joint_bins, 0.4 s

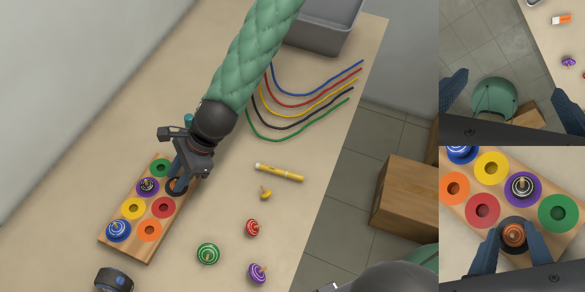R joints -51 130 20 101 80 -27 53, 854 -494 53, 50 0 -86, 0 -100 0, 34. L joints 100 25 -85 94 100 -99 70, 779 -19 303, 0 0 -100, 0 -100 0, 110. Torso joints 594. Camera 941 -3 849, -22 -55 -81, -92 38 -1

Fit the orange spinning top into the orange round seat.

128 128 128 128 129 128 127 0 128 128 128 128 128 128 128 255 128
